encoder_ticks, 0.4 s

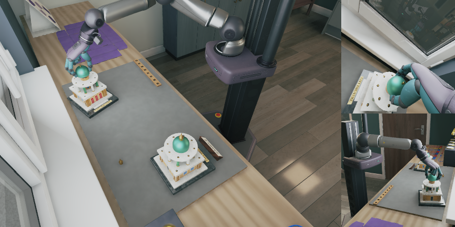R joints 36 70 75 62 -73 50 10, 758 -18 182, 0 -1 -100, 97 26 0, 50, tips 14 14 124, 24 78 125, 6 79 125, -10 43 56, -22 41 51. Torso joints 657. Base. Camera 603 901 798, -18 -66 -73, -96 27 -1
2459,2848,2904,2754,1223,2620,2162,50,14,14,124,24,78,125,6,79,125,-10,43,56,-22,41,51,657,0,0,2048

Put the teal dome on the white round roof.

2464,2856,2899,2764,1221,2604,2167,35,15,34,120,23,68,124,6,70,123,-10,42,56,-21,41,51,657,0,0,2048
